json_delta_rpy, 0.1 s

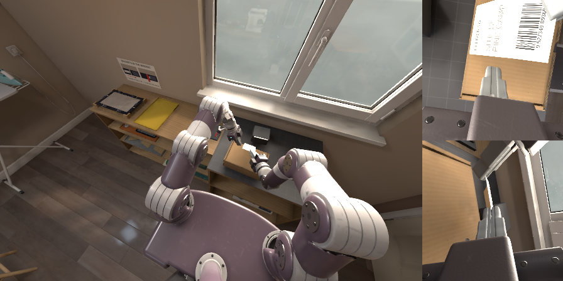R 499 -29 180, 80 48 -35, 41 -2 91, 0. L 552 62 144, -1 -47 -88, -100 4 -1, 0. Base. Head 23 54. Camera 11 28 894, 54 23 -81, 39 -92 0

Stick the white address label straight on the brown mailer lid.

{"right": {"position": {"x": -3.1, "y": -0.2, "z": -9.0}, "rotation": {"roll": 0.0, "pitch": 0.0, "yaw": 0.5}}, "left": {"position": {"x": -0.6, "y": -1.7, "z": 0.0}}}
